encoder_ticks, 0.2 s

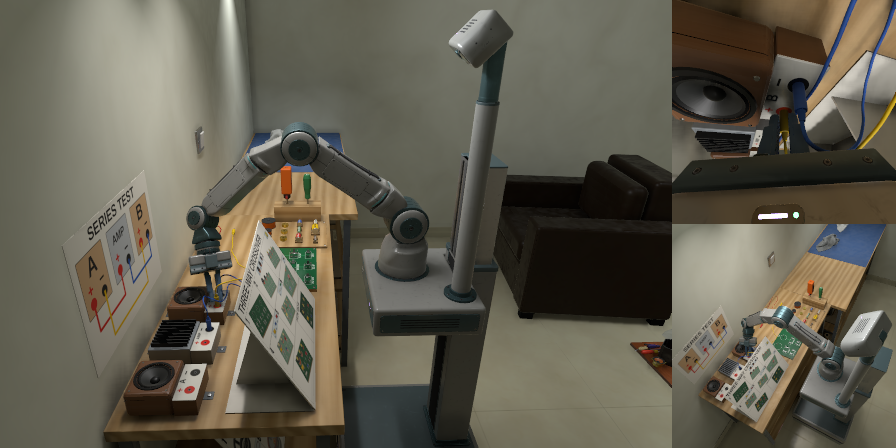R joints -5 47 -5 87 41 65 -134, 598 135 69, -19 54 -82, -94 -35 -2, 11. Torso joints 536. Base. Camera 319 1203 779, -4 -91 -42, -100 4 1
1993,2582,1988,3041,2518,2792,518,11,536,0,0,2048

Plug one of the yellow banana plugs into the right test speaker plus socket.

1993,2595,1990,3040,2518,2783,515,0,535,0,0,2048
